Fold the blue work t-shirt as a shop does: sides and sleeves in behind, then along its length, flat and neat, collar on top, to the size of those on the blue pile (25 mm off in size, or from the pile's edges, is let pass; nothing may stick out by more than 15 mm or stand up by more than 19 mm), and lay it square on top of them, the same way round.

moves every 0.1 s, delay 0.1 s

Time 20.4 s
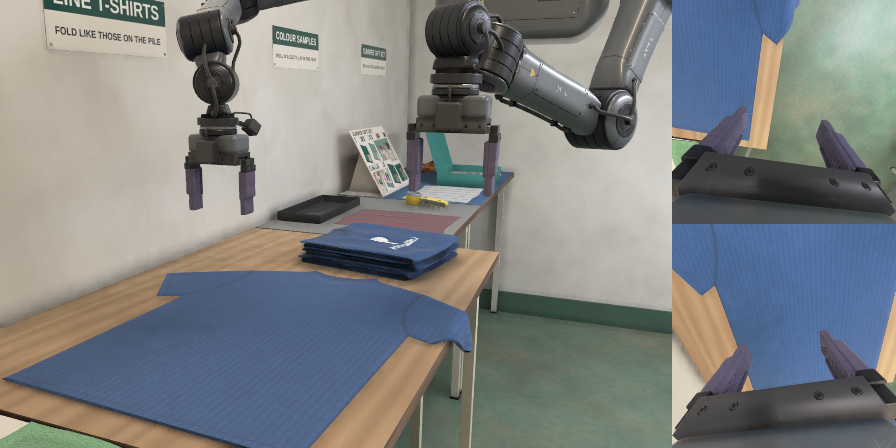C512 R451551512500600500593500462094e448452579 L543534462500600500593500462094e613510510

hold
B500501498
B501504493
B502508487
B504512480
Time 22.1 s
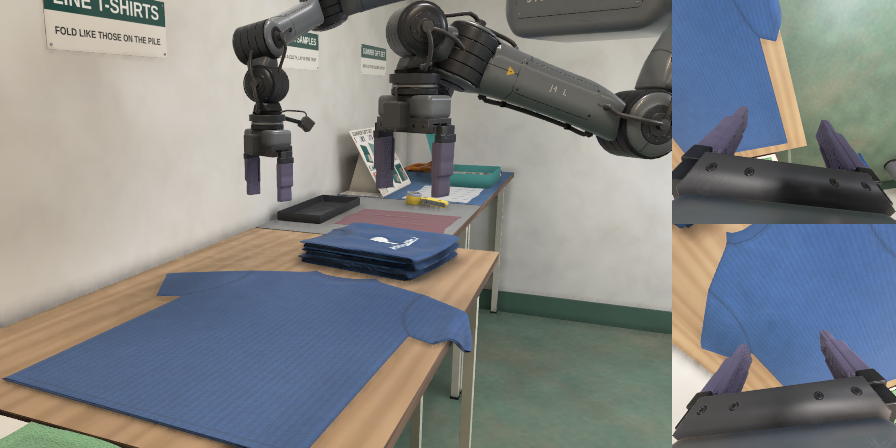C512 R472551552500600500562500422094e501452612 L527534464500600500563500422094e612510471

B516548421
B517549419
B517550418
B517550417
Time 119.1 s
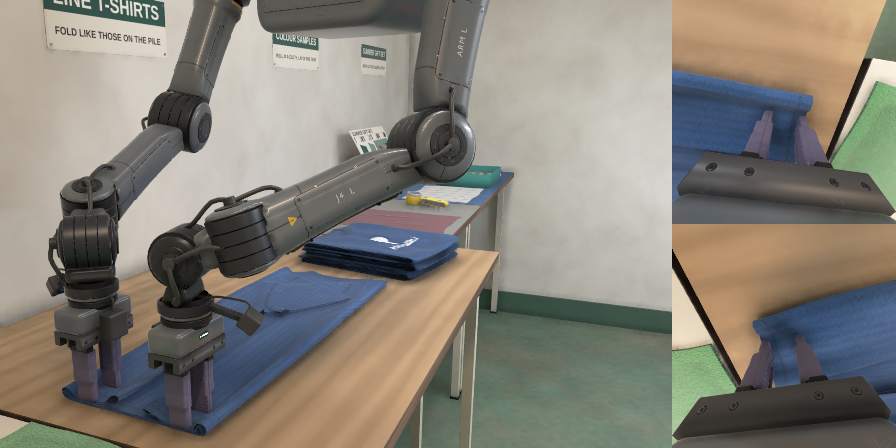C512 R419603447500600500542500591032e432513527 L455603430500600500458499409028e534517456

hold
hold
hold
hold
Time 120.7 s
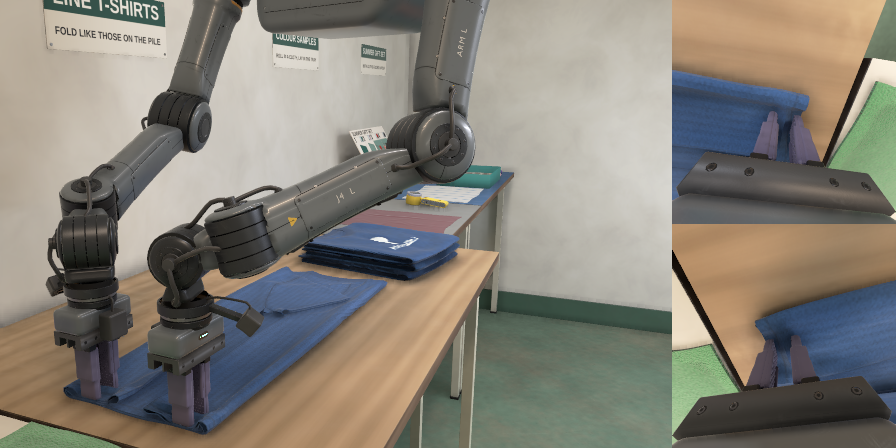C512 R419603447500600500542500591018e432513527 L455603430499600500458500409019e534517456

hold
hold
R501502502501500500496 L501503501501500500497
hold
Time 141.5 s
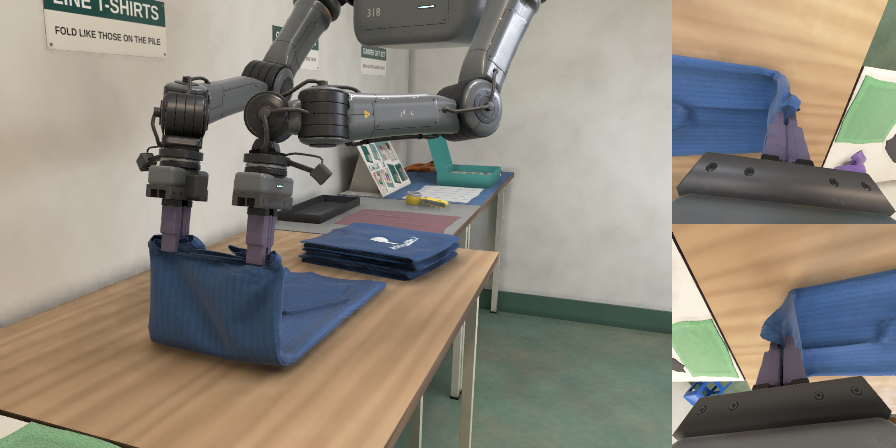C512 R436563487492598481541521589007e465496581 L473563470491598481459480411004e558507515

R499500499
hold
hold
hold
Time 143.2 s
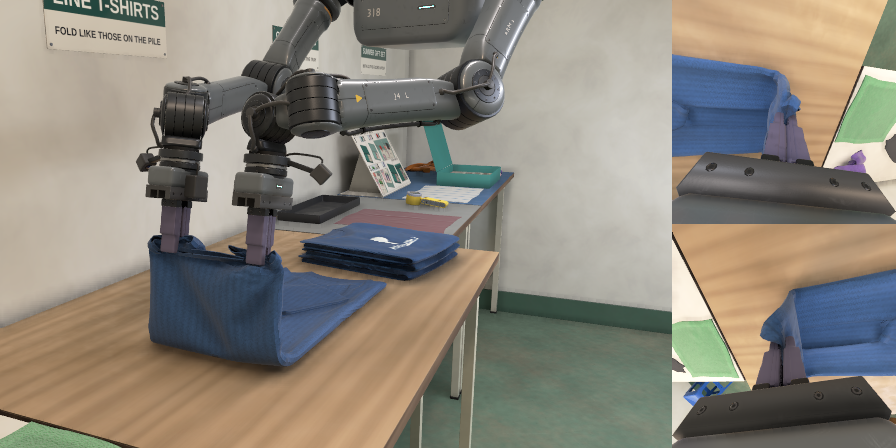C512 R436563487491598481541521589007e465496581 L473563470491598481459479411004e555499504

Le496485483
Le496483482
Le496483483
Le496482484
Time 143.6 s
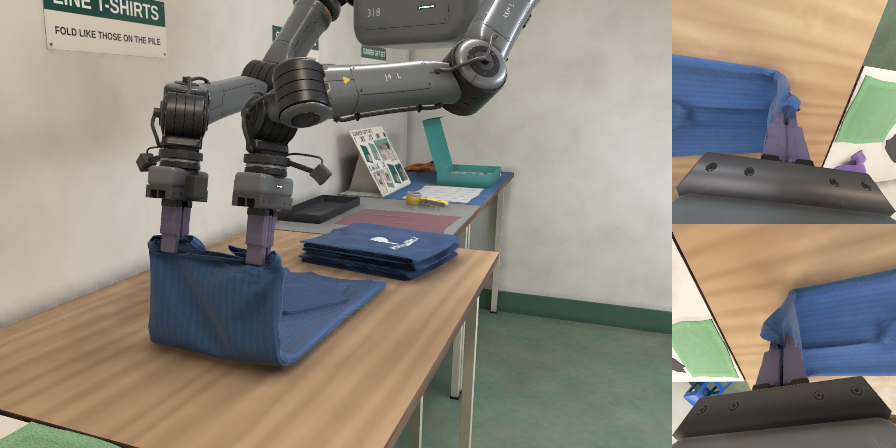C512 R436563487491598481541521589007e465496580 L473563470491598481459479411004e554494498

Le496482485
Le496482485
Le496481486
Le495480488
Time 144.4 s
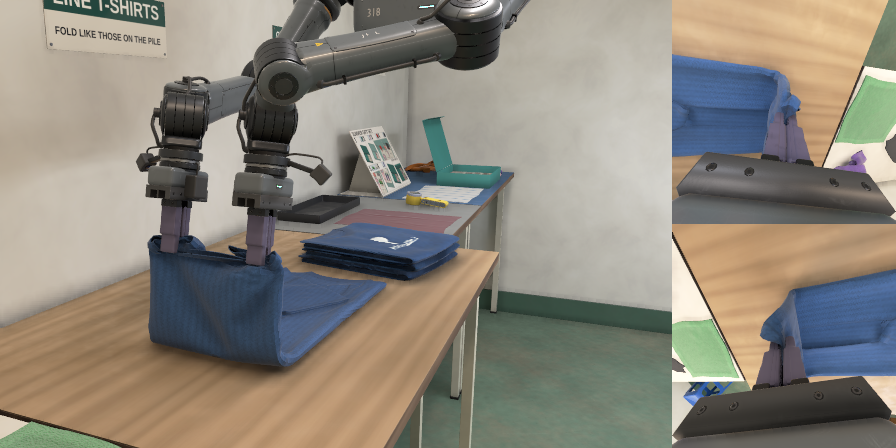C512 R436563487491598481541521589007e465496580 L473563470491598481459479411004e550475485

Le492479493
Le492479494
Le491478495
Le490480497
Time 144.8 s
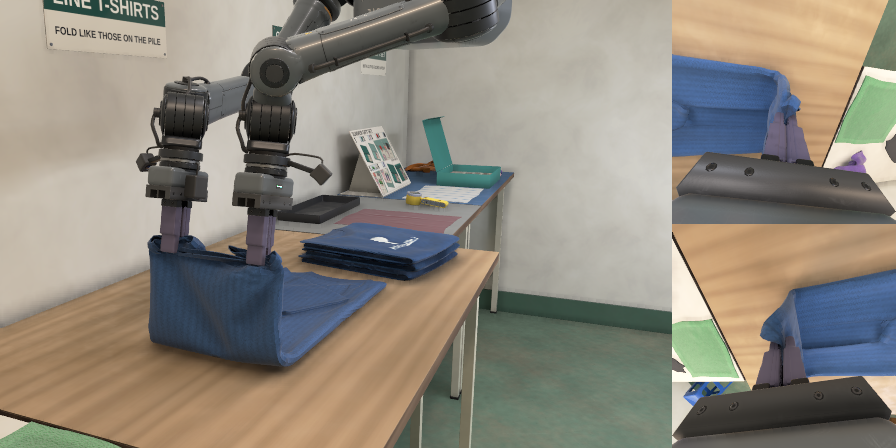C512 R436563487491598481541521589007e465496580 L473563470491598481459479411004e547468482

R501497501 L501497501e495485497
R502494504499500501500 L502494504499500501500
R502492505498500501500 L502492506498500501500
R503491507 L503490506498500501500
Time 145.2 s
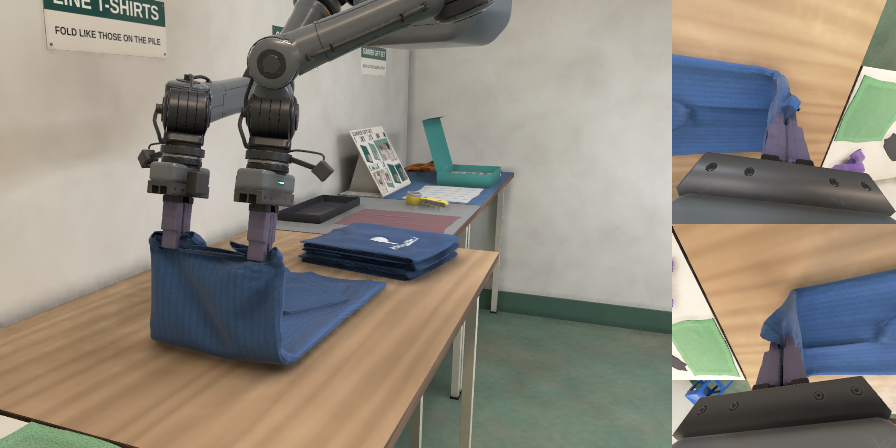C512 R437560488491597480541522588007e466499583 L473561472490598480459478412004e546461480

R502489507498500501500 L503489506498500501500
R503489507498500501500 L503489507498500500500
R504489510498500501500 L504489510498500500500
R504488510497500501500 L504487510497500501500
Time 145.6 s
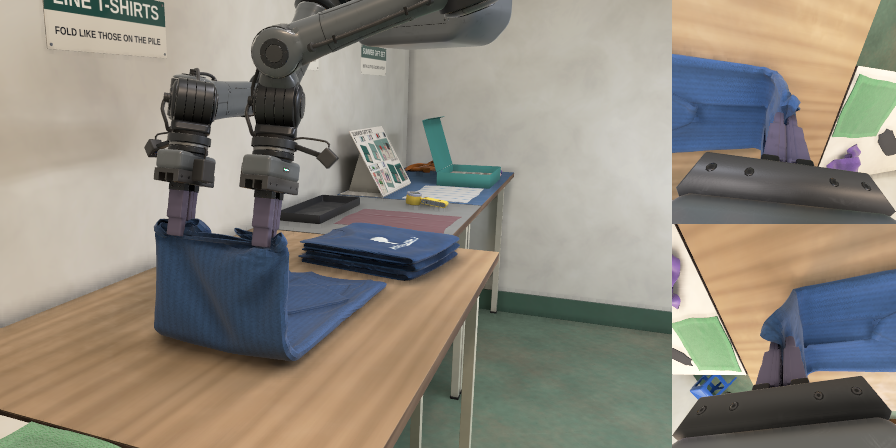C512 R438555492489597477541525588007e468503588 L475556475490597477459475412004e548459478

R505488511497500501500 L505487510497500501500e503489495
R505487512498500501500 L505487511497499501500e501488496
R505486512497500502500 L506487513497499501500e501492497
R506486513497500502500 L506487514497500501500
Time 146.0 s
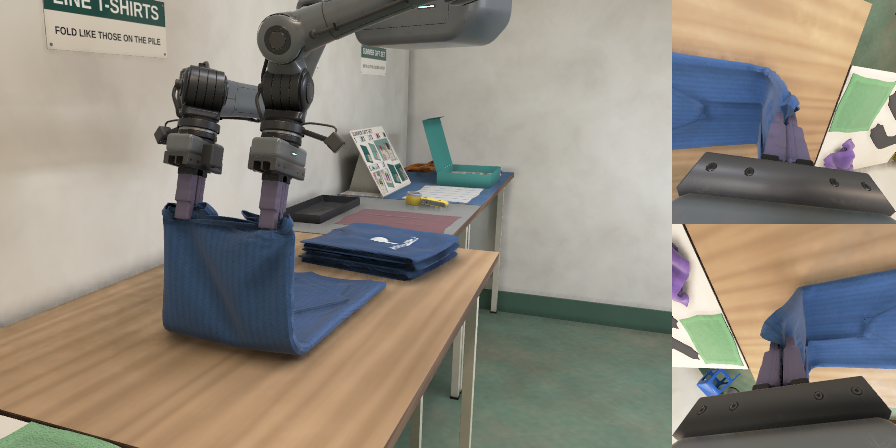C512 R441549497487595472540530586007e473508593 L477550480488595473460470413004e549455476

R507487516497500501500 L507487515497500501500
R507487516497500501500 L507486516497500502500e499489498
R508487518497500502500 L507485518496500502500e495483499
R509485519497500502500 L508485519496500501500e491481501
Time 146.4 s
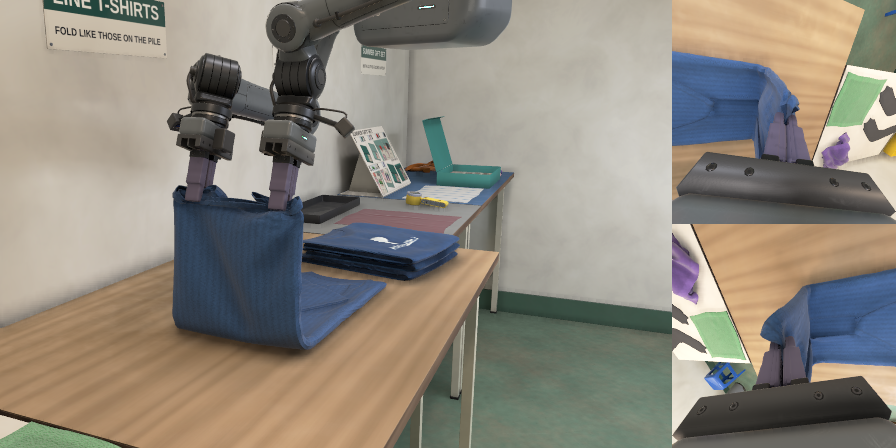C512 R443544503486594468539535585007e478512598 L480544486485594469461466415004e550452476

R509486521497500501500 L509486521497500501500e490483503
R509488521497500501500 L510487522497500501500e487480505
R510491522497500502500 L510490523496500501500e483480508
R510494523497500502500 L510494523496500501500e481483511
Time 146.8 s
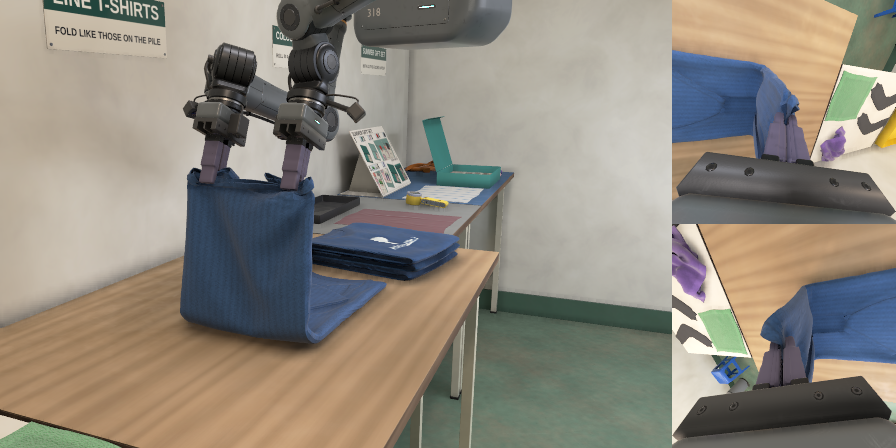C512 R448538514483591463538541583007e491517606 L484538497483592463462460417004e543442478

R510499524 L510500524e481486511
R511504524 L511504524e481488513
R511508525 L511507525e479489516
R511511526 L511511526e476489520
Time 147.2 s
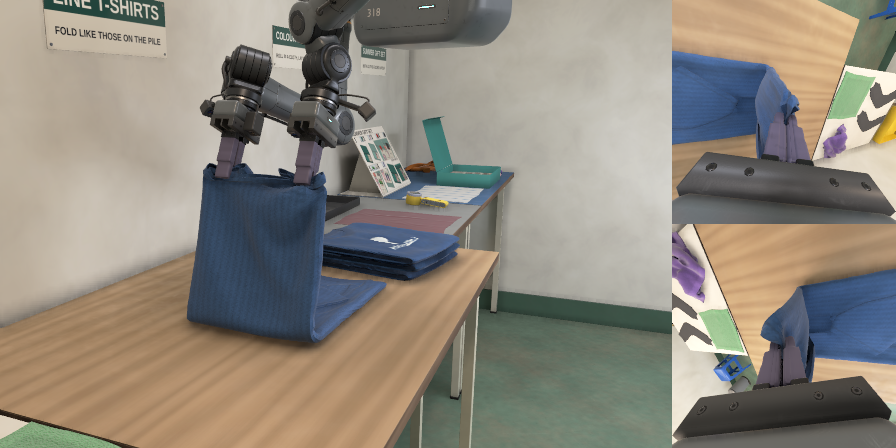C512 R453539525482591462538542582007e499519615 L489539508483591462462458418004e535436484

R511514526 L511514526e480498520
R511515525 L511515526e483509517
R510516525 L511516525e482507521
R511516524 L511516525e480504524
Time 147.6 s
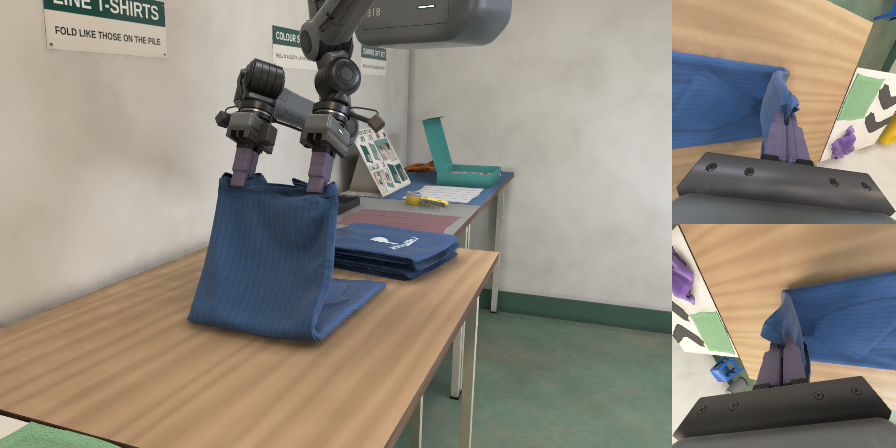C512 R458546536482591462538542582007e500520630 L494546519483591462462458418004e526437492

R510517523 L510516523e484510521
R509517523e473494545 L510517522e487517518
R509517522e461488548 L509517521e489519517
R508518521e454484546 L508518521
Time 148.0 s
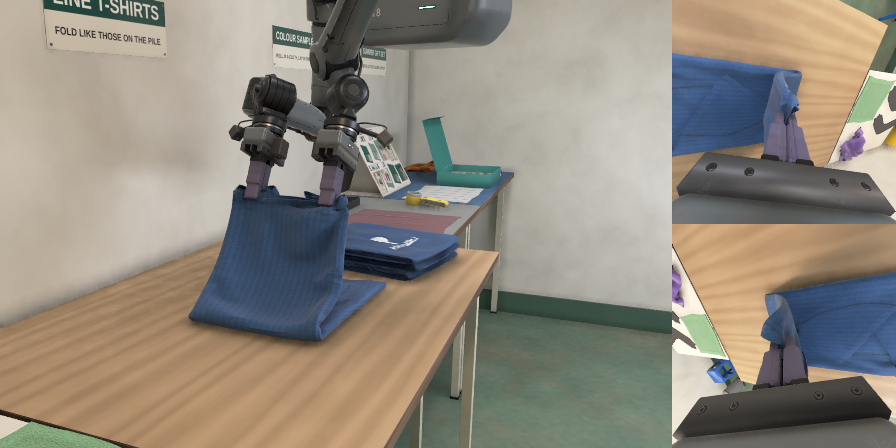C512 R462553546482591462538542582007e489518649 L499553529483591462462458418004e520443501

R509520520e454481541 L509520521e494526515
R509520519e457478534 L509520520e496527514
R508520518e461477528 L508519518
R507519518e468478522 L508518518
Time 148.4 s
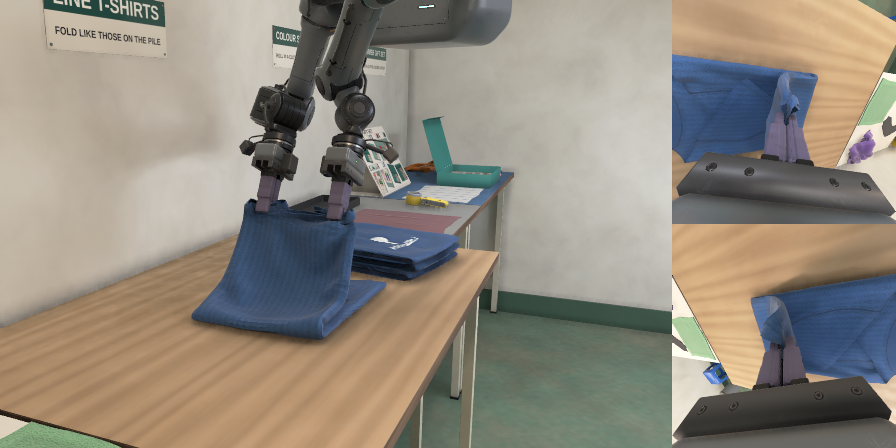C512 R466562555482591462538542582007e470508664 L502562538483591462462458418004e517454508

R508519517e476481517 L508519517
R507519516e483486512 L508519516e501523512
R506518515e487489509 L507518515e506528507
R506518514e491491507 L506518514e507525507
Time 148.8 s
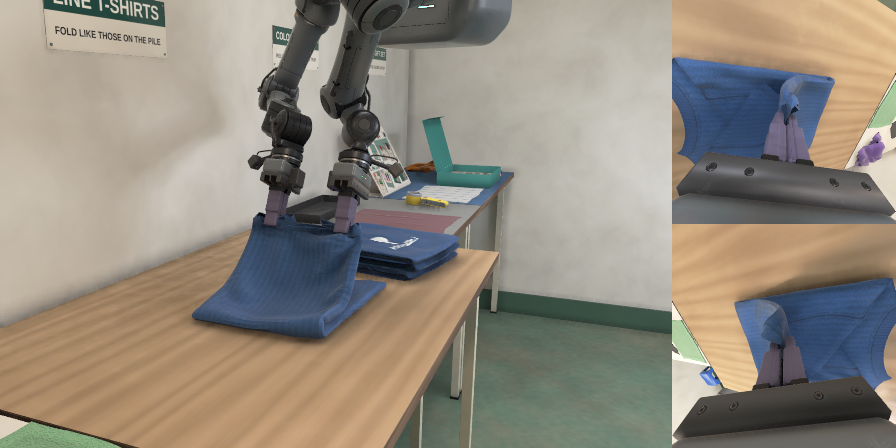C512 R469570562482591462538542583007e461502670 L505570546483591462462458417004e518464513

R506518514501500500500e495493506 L506518513501500500500e507523507
R506517513 L506518513e509524505
R505516512 L506516512e508522506
R505515512 L505515512e508520506
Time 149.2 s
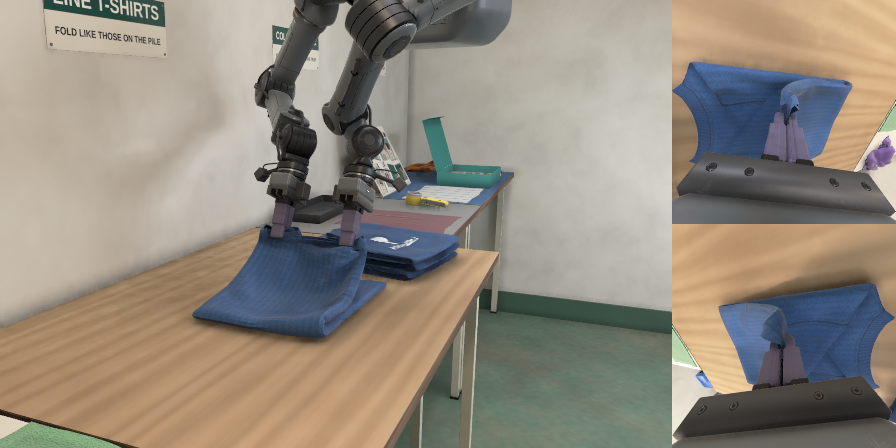C512 R471577567483591463538541583007e460500671 L508577551483591463462459417004e520472515

R505514511501500499500 L504514511501500500500e511520504
R505514511 L505513510e510517503
R505512510501500499500 L505512510501500500500e509515504
R504511510 L504512510501500499500e510516503
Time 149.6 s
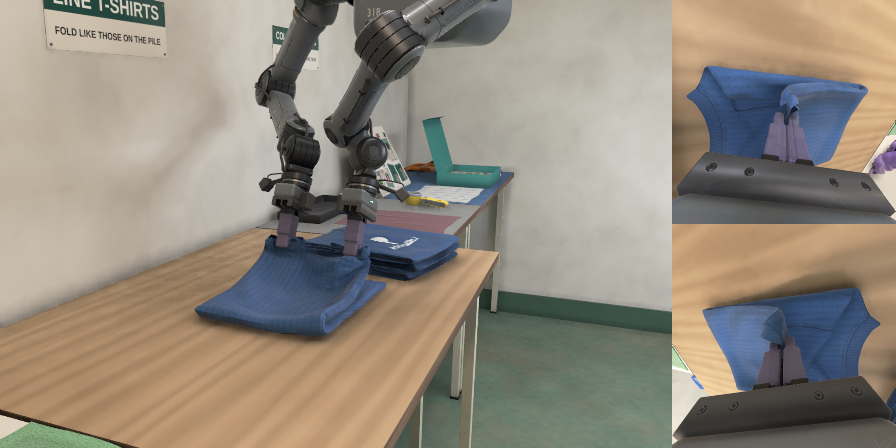C512 R474584573484592464538539584007e460499673 L510584556483592464462461416004e525482518

R503511508501500500500 L503511508e509514502
R503510507 L503509507501500500500
R503508506501500500500 L503508507
R502507506 L503507506e506508503
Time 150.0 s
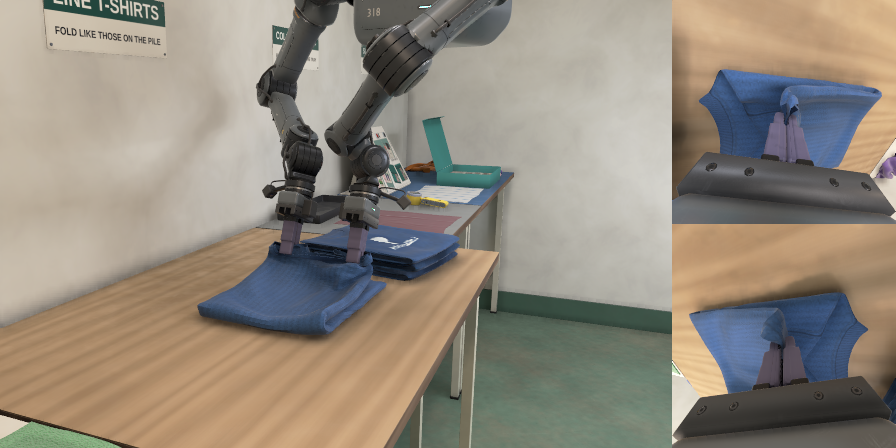C512 R475589576484592466538538584007e461499674 L511588560484593466462462416004e528487520

R501504504 L502504504e506507501
hold
R500500500
R500500500
hold
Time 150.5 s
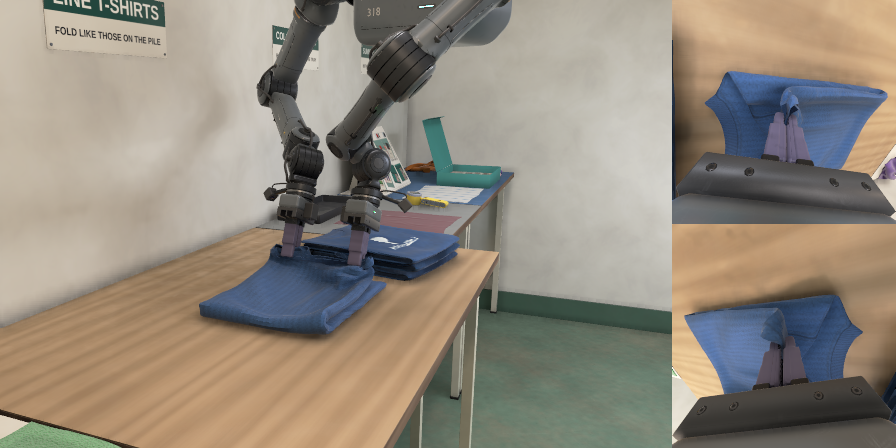C512 R476590577484593466538538584007e461499674 L512589561484593466462462416004e530489520

hold
R500501501 L500502501
R501503502 L501503502e505506499
R502504504 L502504504e508510499
R502505504500500499500 L503505504e508509501
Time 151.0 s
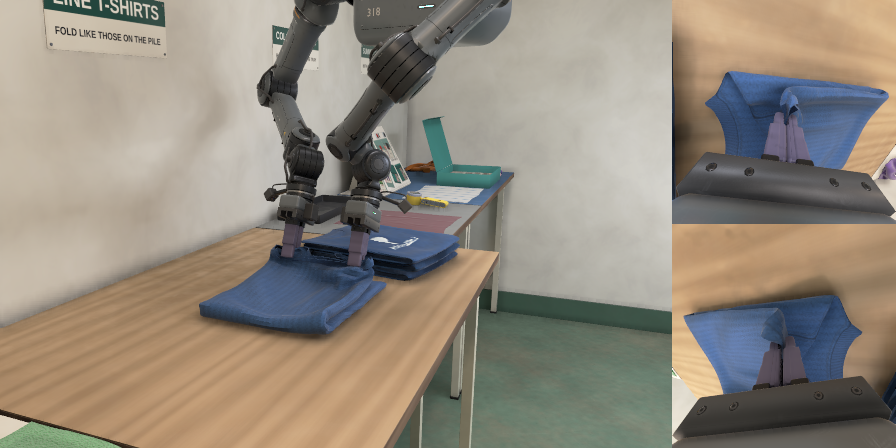C512 R476590578484593466538538584007e461499674 L512590561484593466462462416004e532491521

R501506505 L502506505500500500500e508508502
R502507506 L501507505e507508502
R503508506 L503508505e507509503
R503508505 L503508505e508509503
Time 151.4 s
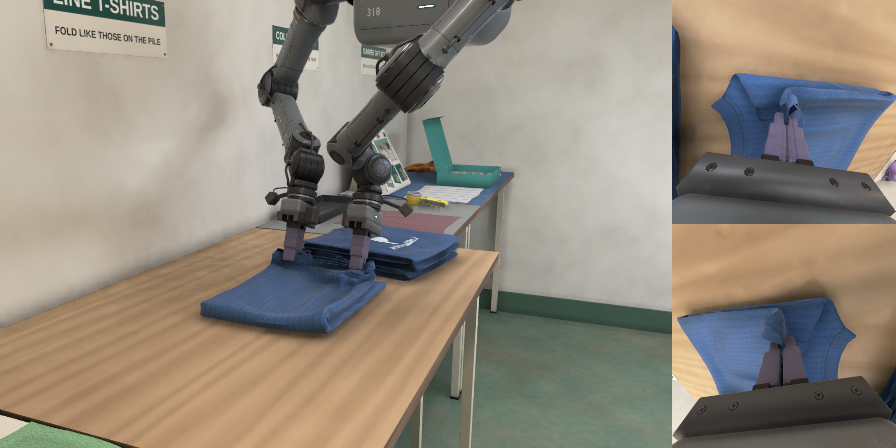C512 R476593580485593466539538584007e462499675 L513593563484593466462463416004e534494522

R502507505 L503508505e508508503
R502507505 L502507504e507507503
R502507504 L502507504e506507502
R501506503 L502506503e506506502
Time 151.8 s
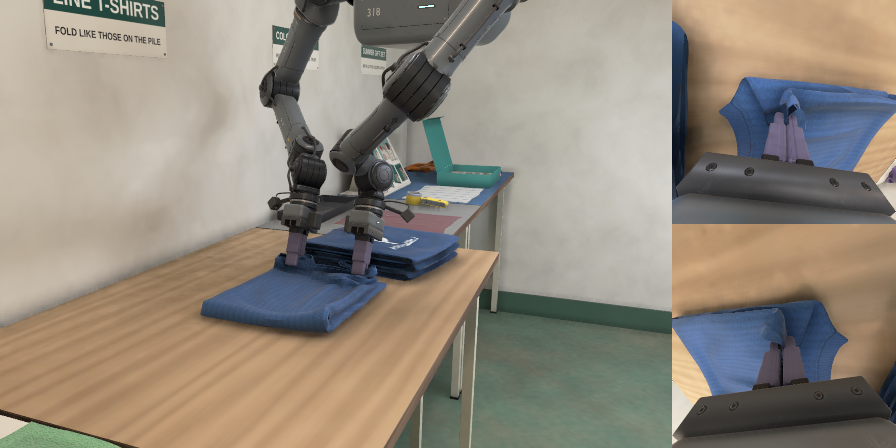C512 R478597582485593466539537584007e463499675 L514597565484593466462463416004e538498523

R501505503 L501505503e507506501
R501504502 L501504502e506505501
L501502501e504503500
hold
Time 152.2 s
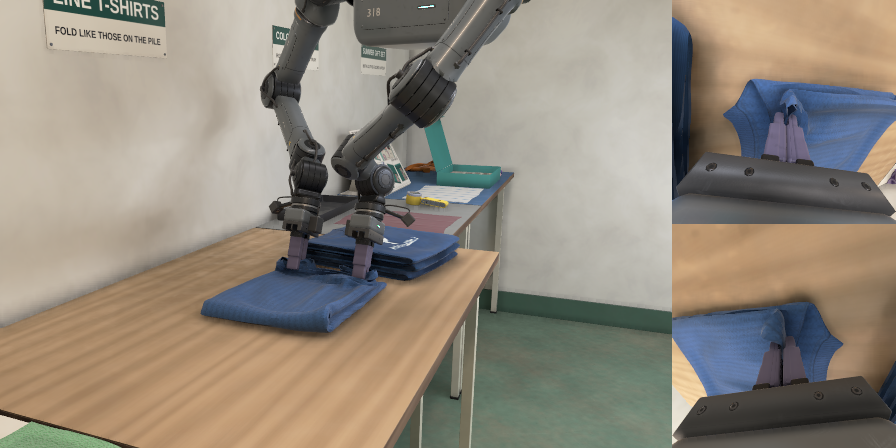C512 R478599583485593466539538584007e463500675 L515599566484593466462462416004e540500524

hold
R500500501
hold
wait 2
R500499500502500499507 L500499500502500499510
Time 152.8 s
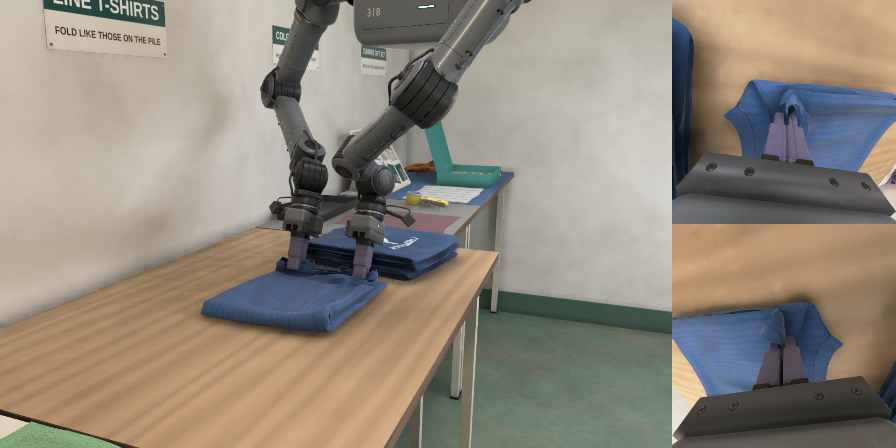C512 R478599583485593466539538584007e463500675 L515599566484593466462462416004e541500524

R500498500504500498519 L500497499504500498521
R500498499508500497500 L499496497507500496500
R500497499511500495529 L499495498511500495533
R499497497512500494500 L498494495512500495500
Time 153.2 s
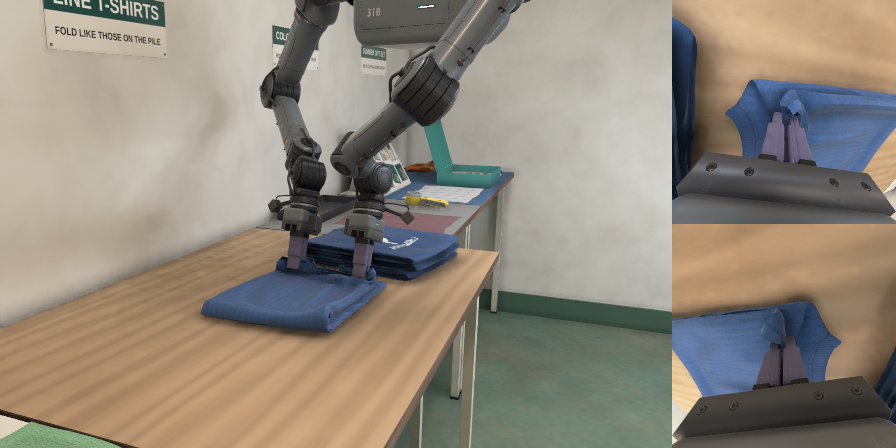C512 R478598583488596474540529587015e464501673 L514597566489596474460472413022e541497516

R498497496513500494522 L497495494512500494521
R498499497512500495500 L497497493512500494500
R499500497511500495504 L497498492511500495505
R499502497509500496500 L496501492509500496500
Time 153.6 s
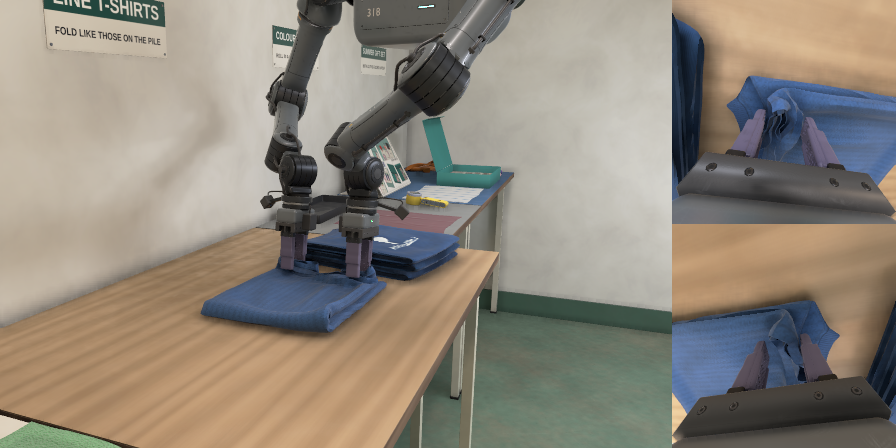C512 R477597582496600492542509590049e473509665 L513595563497600492458491409055e544493506

R499503496507500497500 L496504491507500497500
R498505497 L496507492e501496494
R499506497 L497509494
R499507500 L498509499
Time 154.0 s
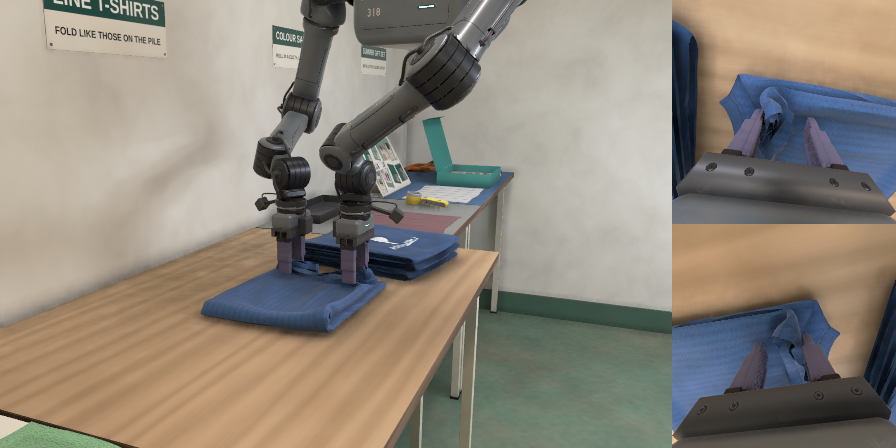C512 R477598580500600499542501591048e478513660 L512597560500600500458500409055e545491503

R500507501 L501509502
R502505503 L503506505
R503502506 L504504509
R504501508 L505502512
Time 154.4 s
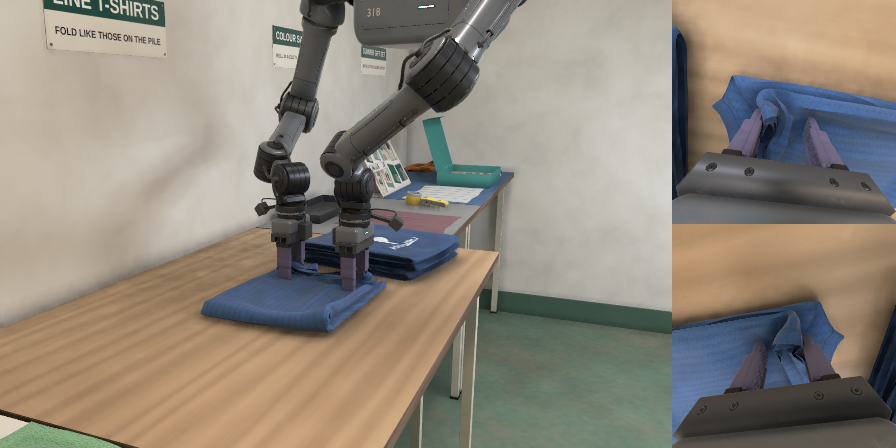C512 R477601581499600500542500591048e476512660 L512601561500600500458500409055e545493505

R504501508 L506501513
R504501508 L507501514
R505501509 L507501514500500500496
R505501511 L506500513
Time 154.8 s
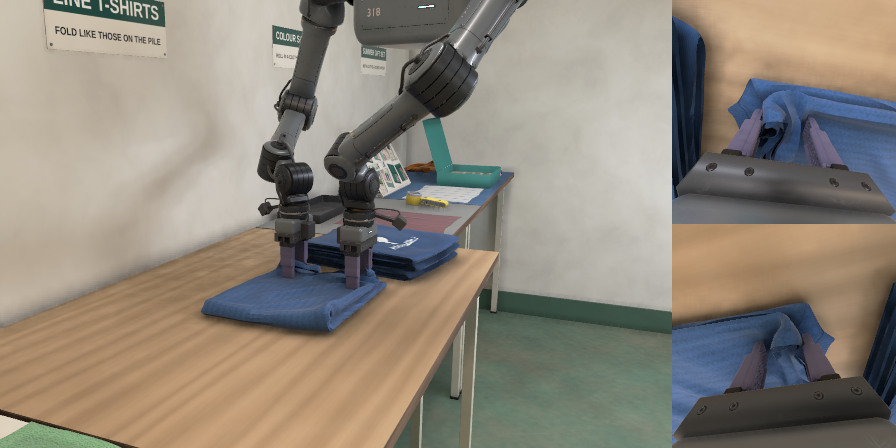C512 R479601584499600499542501591048e475510664 L515601567500600500458500409055e545496508

R505500511501500499496 L505500512501500500490
R504500509 L505501511
R504501508500500500492 L505501509500500500490e497502506
R504501509 L504501509500500500494
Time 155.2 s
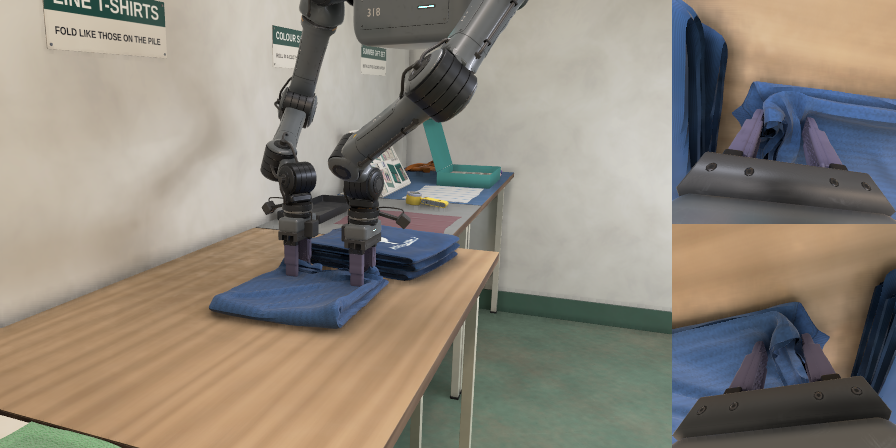C512 R480602588500600500542500591046e475509667 L517602571500600500458500409046e545497511

R504501509500500500494 L504501509500500500490
R504501507 L505501508
R503501507500500500494 L504502508500500500492
R503501506 L503502507
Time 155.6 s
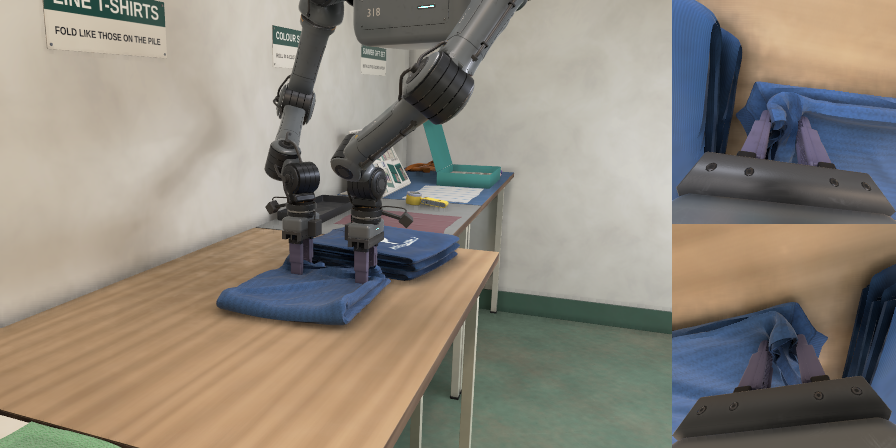C512 R482602592500600500542500591029e474507670 L519602575500600500458500409030e545498513

R503501506 L503501506
R503501506 L503501505
R503501506 L503501506
R502501504500500500497
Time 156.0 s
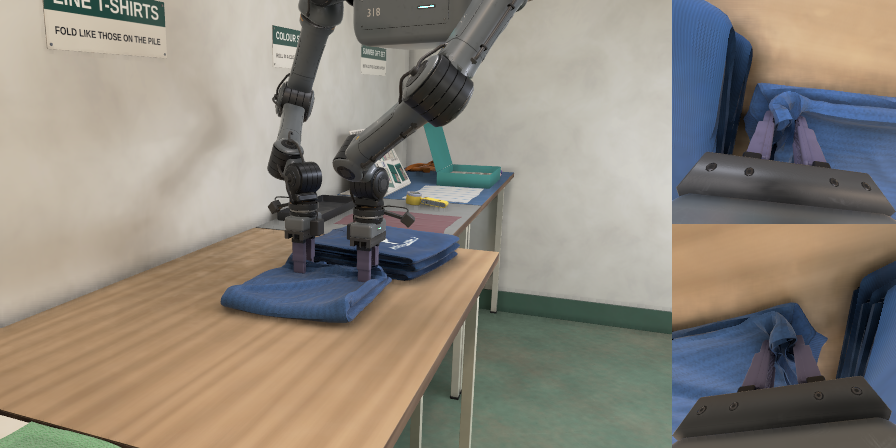C512 R483602594500600500542500591029e473506671 L520602577499600500458499409028e545499514

R501500501500500500509
R500500500
hold
hold
